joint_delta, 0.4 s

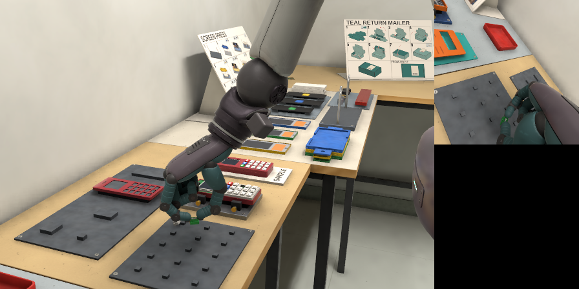R joints -8 35 -2 125 -56 -20 35, 464 107 46, -4 2 -100, 86 51 -3, 2, tips 17 34 107, 18 57 109, 6 45 63, -10 42 56, -22 41 51. Torso joints 684. Base. Camera 195 695 385, 35 -88 -31, -93 -37 1

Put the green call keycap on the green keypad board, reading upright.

R293503297539945555496498t500505498i501494497m500499501r500500500l500500500
